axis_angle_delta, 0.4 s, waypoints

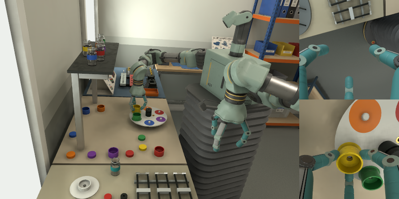R 422 -280 895, 0 -1 -100, -7 100 -1, 42, tips 0 -28 146, 26 15 146, -25 14 146. L 332 380 1110, -1 0 -100, 0 -100 0, 85, tips 0 50 147, 44 -25 147, -44 -25 147. Base. Camera 797 849 1539, -34 -83 -44, -94 34 7

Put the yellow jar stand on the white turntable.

right position: 0.0 0.0 -1.0; rotation: 0.99 -0.01 0.11 0.6; gripper: 2.8; thumb: 0.0 2.2 -1.0; index: -2.7 -1.6 -1.3; middle: 2.7 -1.6 -1.4
left position: 0.0 0.0 0.0; rotation: 0.10 -0.99 -0.09 0.3; gripper: 8.5; thumb: 0.0 0.0 0.0; index: 0.1 0.0 0.0; middle: 0.0 0.0 0.0
base: 0.0 0.0 0.1
